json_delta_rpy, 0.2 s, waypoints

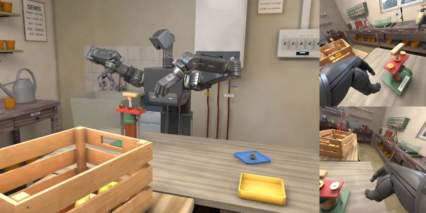R 521 -128 1110, 22 41 -89, 89 -46 1, 13, tips 13 21 104, 13 56 104, 5 36 61, -9 34 55, -18 33 49. L 557 192 1102, -21 -38 -90, -90 44 2, 13, tips 13 -21 104, 13 -57 104, 5 -36 61, -8 -34 54, -18 -33 49. Base. Camera 1690 733 1302, -88 -42 -20, -43 90 1

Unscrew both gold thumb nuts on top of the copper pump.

{"right": {"position": {"x": 2.7, "y": 17.1, "z": -14.6}, "rotation": {"roll": 0.8, "pitch": -0.4, "yaw": -12.0}, "grip": 0.28, "thumb": {"thumb_x": -1.0, "thumb_y": -6.0, "thumb_z": 1.0}, "index": {"index_x": -1.0, "index_y": 7.0, "index_z": 1.0}, "middle": {"middle_x": -0.2, "middle_y": 0.1, "middle_z": 1.8}, "ring": {"ring_x": 0.0, "ring_y": 0.0, "ring_z": 0.2}, "little": {"little_x": 0.0, "little_y": 0.0, "little_z": 1.0}}, "left": {"position": {"x": 20.4, "y": -17.7, "z": -19.6}, "rotation": {"roll": -2.3, "pitch": 0.2, "yaw": -11.0}, "grip": 0.28, "thumb": {"thumb_x": -1.0, "thumb_y": 6.0, "thumb_z": 1.0}, "index": {"index_x": -1.0, "index_y": -7.0, "index_z": 1.0}, "middle": {"middle_x": -0.2, "middle_y": -0.1, "middle_z": 1.8}, "ring": {"ring_x": -0.2, "ring_y": -0.1, "ring_z": 1.7}, "little": {"little_x": 0.2, "little_y": 0.9, "little_z": 1.0}}, "base": {"forward": 0.1, "left": 0.0, "turn_left": 0.0}}
